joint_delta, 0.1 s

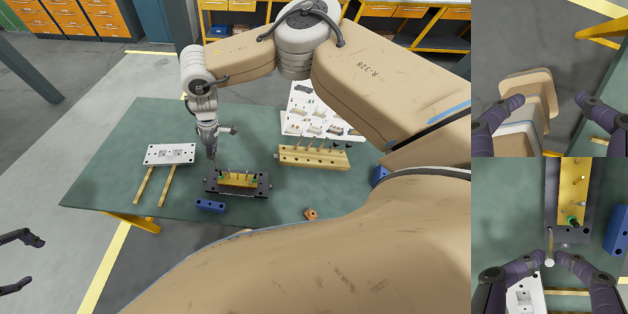R joints 98 1 -113 75 -70 13 15, 424 -95 153, 0 0 -100, -86 51 0, 8, tips 0 -13 145, 0 12 146. L joints 112 70 -119 122 -79 1 -50, 289 418 171, 0 0 -100, 98 -18 0, 58, tips 0 38 145, 0 -37 146. Torso joints 613. Base. Head -24 56. Camera 82 -27 631, 51 -23 -83, -41 -91 0

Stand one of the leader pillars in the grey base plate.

R491496495491506495496492t500512495i500483493 Lt500500500i500500500
